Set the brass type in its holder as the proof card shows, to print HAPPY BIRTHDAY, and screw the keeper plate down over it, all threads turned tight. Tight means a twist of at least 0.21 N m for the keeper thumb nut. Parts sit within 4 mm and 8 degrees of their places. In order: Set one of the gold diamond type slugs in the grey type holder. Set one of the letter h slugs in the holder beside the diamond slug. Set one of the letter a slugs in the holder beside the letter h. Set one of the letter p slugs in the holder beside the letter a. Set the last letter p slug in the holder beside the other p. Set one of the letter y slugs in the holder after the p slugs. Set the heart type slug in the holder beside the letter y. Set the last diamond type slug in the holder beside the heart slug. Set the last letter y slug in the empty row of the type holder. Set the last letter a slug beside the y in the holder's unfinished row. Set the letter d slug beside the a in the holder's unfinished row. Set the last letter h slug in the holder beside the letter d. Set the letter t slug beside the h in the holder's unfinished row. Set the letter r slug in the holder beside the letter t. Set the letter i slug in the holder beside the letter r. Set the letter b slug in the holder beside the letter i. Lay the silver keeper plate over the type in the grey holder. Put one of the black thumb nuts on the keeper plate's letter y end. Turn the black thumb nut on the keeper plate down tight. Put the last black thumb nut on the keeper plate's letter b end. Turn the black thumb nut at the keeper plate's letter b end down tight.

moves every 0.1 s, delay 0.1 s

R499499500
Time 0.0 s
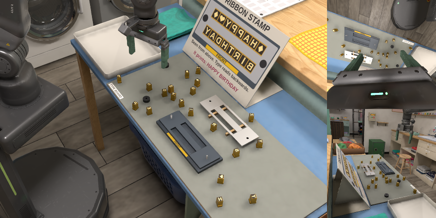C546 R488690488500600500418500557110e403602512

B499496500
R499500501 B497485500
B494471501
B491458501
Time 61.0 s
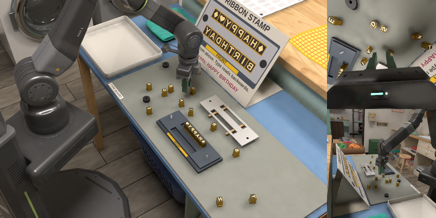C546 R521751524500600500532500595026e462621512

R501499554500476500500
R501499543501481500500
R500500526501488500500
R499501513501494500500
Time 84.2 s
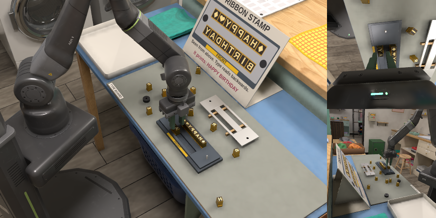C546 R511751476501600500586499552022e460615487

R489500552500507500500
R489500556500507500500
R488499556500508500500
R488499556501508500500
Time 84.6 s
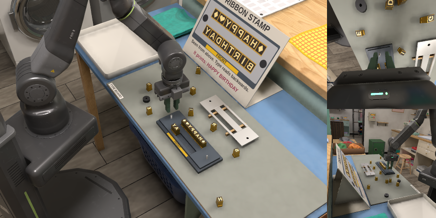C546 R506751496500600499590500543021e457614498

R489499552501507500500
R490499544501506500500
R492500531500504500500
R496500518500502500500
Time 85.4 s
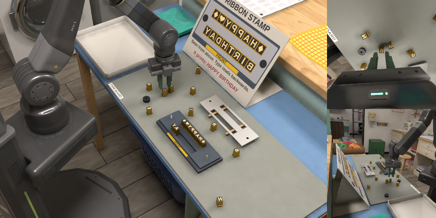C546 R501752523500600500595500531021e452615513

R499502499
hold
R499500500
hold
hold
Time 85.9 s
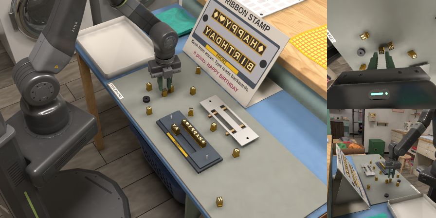C546 R501754523500600500595500531021e453616513

R499504500
R499509500
R499512500500501500500
R499511499500501499479
R499507499
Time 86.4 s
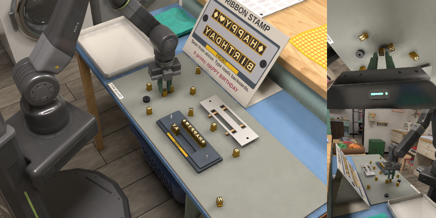C546 R501757523500600500595500530021e455618515

R499503500
hold
hold
hold
hold
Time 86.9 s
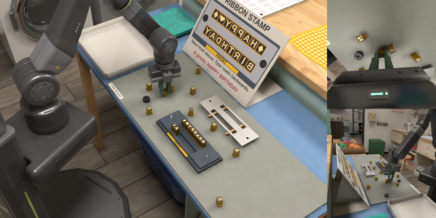C546 R501759523500600500595500530015e457619515

R499494500
R499486499
R499474497500499500500
R500467493
R503473481500498500500
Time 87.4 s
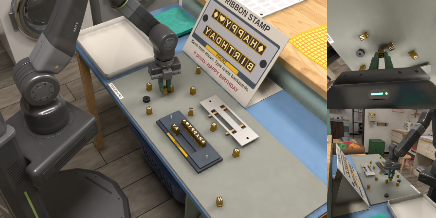C546 R501753523500600500595500531015e453616513

R507485468500496500500
R511494454500494501500
R512498444500493500500
R513499439499492500500
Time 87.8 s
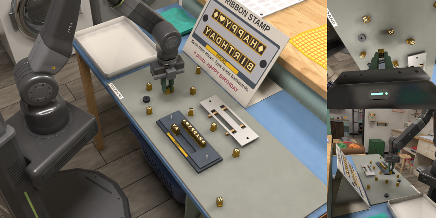C546 R504746510500600500593500536015e451612503

R513499438499492500500
R514500439499492500500
R513500442499492499500
R509499454499494499500
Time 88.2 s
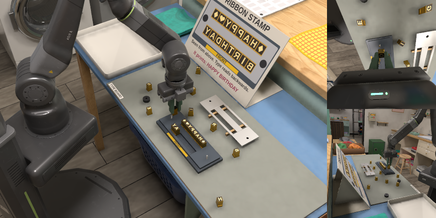C546 R510746484500600501588500547015e456612490

R506499467499496500500
R504500482
R502502493500499500500
R500508499
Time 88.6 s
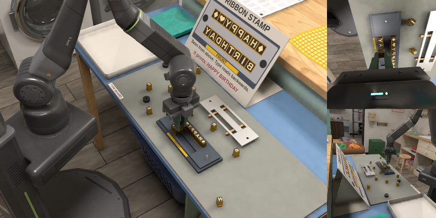C546 R514746468500600500585500552015e459614483

R499514500
R499513500
R499508500
R499503501
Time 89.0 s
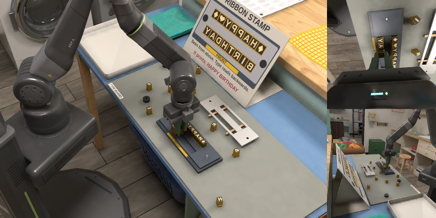C546 R514751468500600500585500553015e463616483

R499501501
hold
hold
R498501501
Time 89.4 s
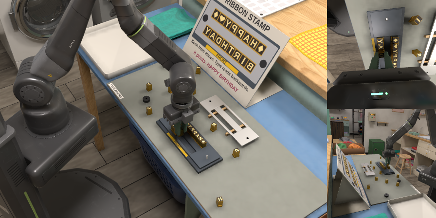C546 R514752468500600500585500553015e463617483

R498503502
R498505502
R499506501
R499505501
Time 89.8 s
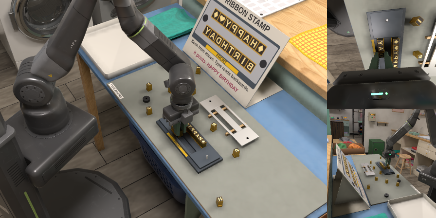C546 R514754469500600500585500553015e464617483

R498504501
R498502501
R498501501
R499500501
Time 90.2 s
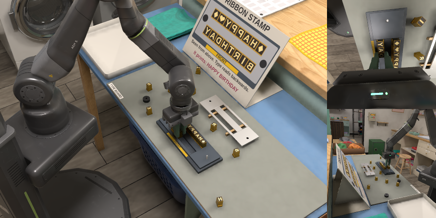C546 R513755469500600500585500553015e466619483

hold
hold
R499500501500500500511
hold
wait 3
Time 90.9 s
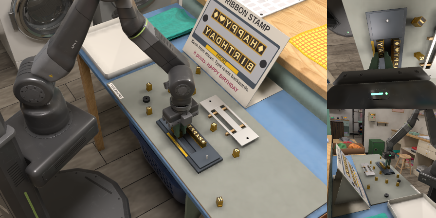C546 R513756469500600500585500553015e466619484

hold
R499498500
R499495500
R499491499
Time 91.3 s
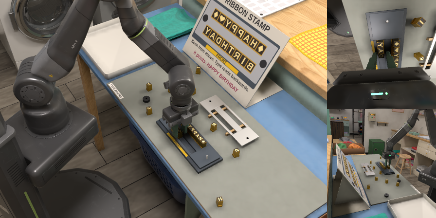C546 R513755469500600500585500553026e466619484

R499487499500499500500
R502488494500496500500
R507493485500491499500
R512497472500485500500
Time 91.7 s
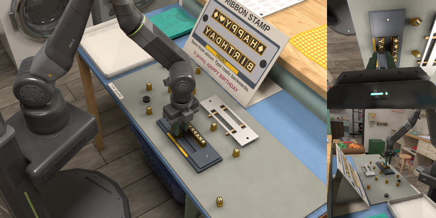C546 R514751467500600500583500556026e463616483

R518499459500477500500
R522499450500472500500
R524499445500469500500
R525499444500468500500
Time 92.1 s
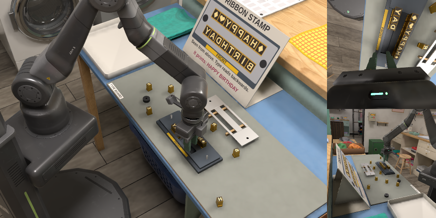C546 R523751449500600501558500582026e467620474

R525500444499468500500
R525500444499468499500
R524499444500468499500
R522499449500471500500
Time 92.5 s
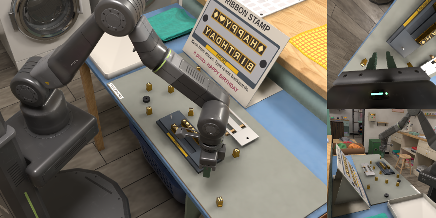C546 R534751424500600501513499599026e474628460

R519500457499475500500
R514500469499482499500
R507500483499490499500
R503501493499496500500
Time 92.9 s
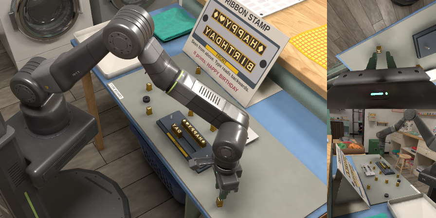C546 R542751407500600501481499598026e479637450

R501505499
R500507501
R499505501
R499502501
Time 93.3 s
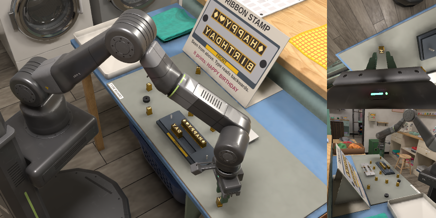C546 R543753406500600500479500598026e480639449

hold
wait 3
R500500501
hold
hold
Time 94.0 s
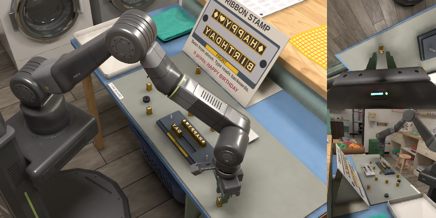C546 R543754407500600500479500598026e481640449

R499499501
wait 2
R499505500
R499510500
R499512501
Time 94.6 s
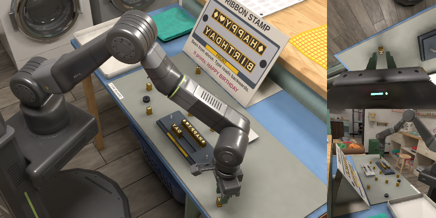C546 R542755407500600500479500598026e481640449

R499511501500500500474
R499507501
hold
hold
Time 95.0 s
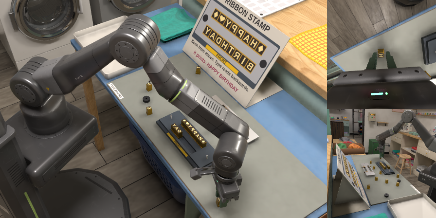C546 R542759407500600500479500598018e483642448

hold
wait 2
R499494500
R499486501
R499474502500501499500
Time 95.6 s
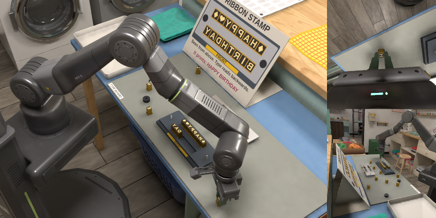C546 R542758407500600500479500598015e482642448

R497467506500504500500
R492473516500510500500
R487485528500516500500
R482494540500523500500
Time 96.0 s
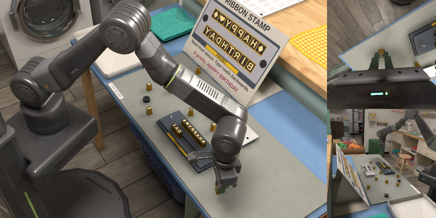C546 R540747411500600500489500599015e477634451

R479498548500528500500
R477499552500531500500
R476499553501532500500
R476499553501532500500
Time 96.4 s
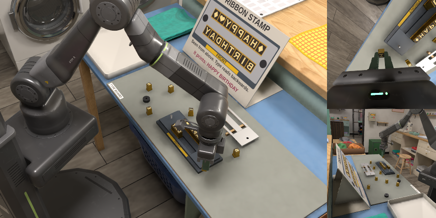C546 R531746432501600499531500595015e471625462

R476499552500532500500
R477499551500531500500
R478499548501529500500
R482499539501524500500
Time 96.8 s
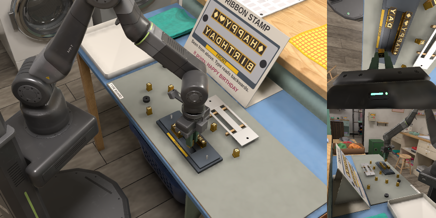C546 R521746454500600499571500571015e464618474

R487500528501517500500
R493500516501510500500
R496502506
R498508502500501500500
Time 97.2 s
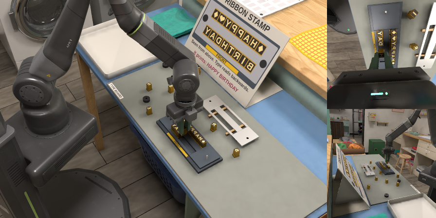C546 R516746465500600500585500553015e461615481

R499513500
R500512500
R499508500
R499504500
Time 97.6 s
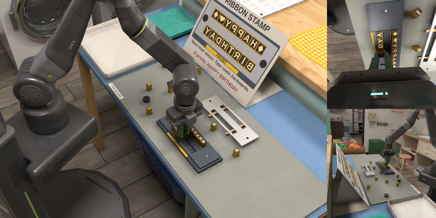C546 R516751465500600500585500553015e464617481

hold
hold
hold
R498501501
R498504502
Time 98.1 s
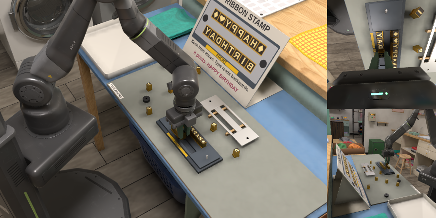C546 R516752465500600500585500553015e465618481

R498506502
R498506502
R498505501
R499504501
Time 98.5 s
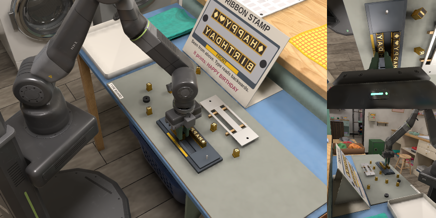C546 R516755465500600500585500553015e466619481

R499502501
hold
R499500501
hold
hold
R499500501500500500511
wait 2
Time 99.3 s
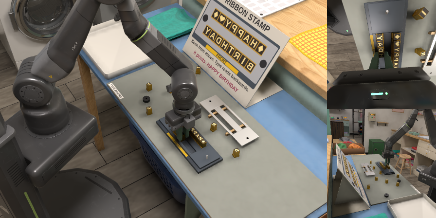C546 R516756465500600500585500553015e467619482

hold
hold
hold
R499498500
R499495500
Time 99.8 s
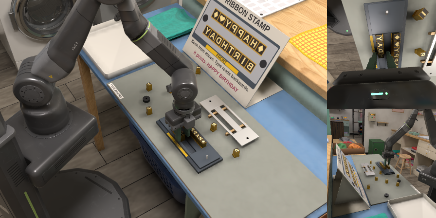C546 R516756466500600500585500553026e467620482

R499491501
R499487501500499500500
R501488506500495500500
R502492514500489500500
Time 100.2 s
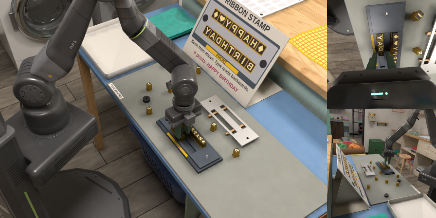C546 R516752466500600500584500554026e465618482

R505497526500481500500
R508499539500472500500
R510500547500465500500
R510499551500462500500
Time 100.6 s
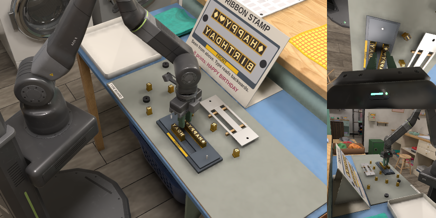C546 R519751479500600500561500579026e464617487

R510499552500461500500
R511499552501460500500
R510500552501460500500
R510500552500461500500
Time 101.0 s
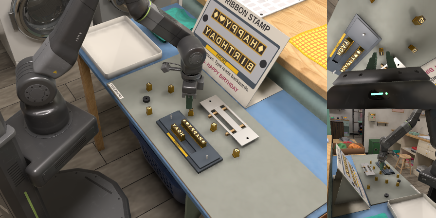C546 R523751502500600500506500600026e464620499

R510499552500461500500
R511499552501461500500
R511499551501461500500
R510500551501461500500
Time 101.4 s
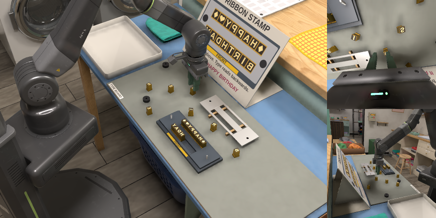C546 R528751525500600500450500586026e465624511

R510499552500461500500
R510499551500461500500
R509499547501464500500
R507499539501469500500
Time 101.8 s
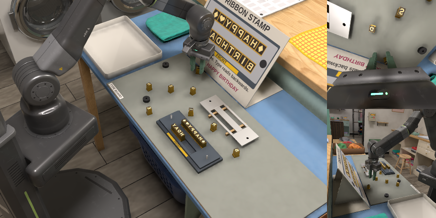C546 R533751547499600499410500544026e467630523

R505499528501478499500
R502500516500488499500
R501501507500495500500
R500505502
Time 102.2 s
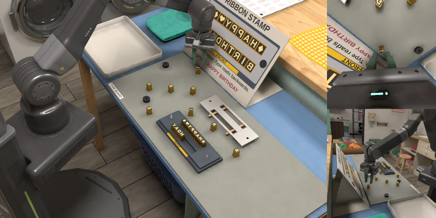C546 R535751558500600500401500517026e467635529

R499507500
R498505499
R499502500
hold
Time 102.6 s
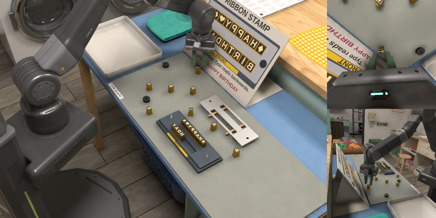C546 R535754558499600500401499517026e468636530

hold
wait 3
R498499499
hold
hold
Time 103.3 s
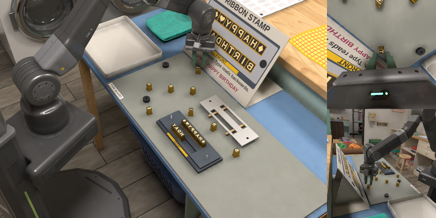C546 R535754558499600500401499517026e468637530

hold
R499504499
R499509499
R499511499
R498510499500500500474
